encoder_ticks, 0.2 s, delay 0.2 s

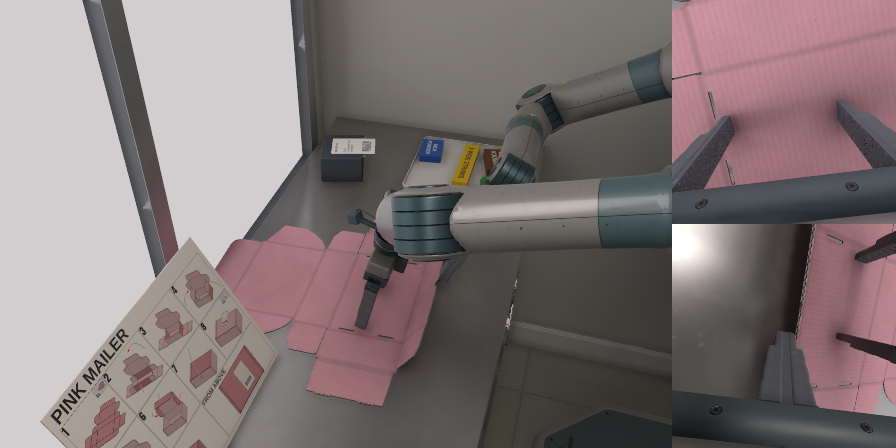R joints 54 24 -83 120 32 -84 -6, 522 18 60, 40 24 -88, 90 7 43, 0. L joints 87 20 -123 90 71 -53 82, 657 103 17, 23 0 -97, 1 -100 0, 120. Torso joints 780. Base. Camera 313 1112 1051, 30 -73 -61, -93 -35 -4
2659,2315,1099,3409,2417,1089,1978,0,3040,2274,652,3077,2855,1440,2978,120,780,0,0,2048

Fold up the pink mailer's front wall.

2714,2328,1144,3274,2568,1155,1863,0,3028,2273,648,3068,2858,1449,2968,120,780,0,0,2048
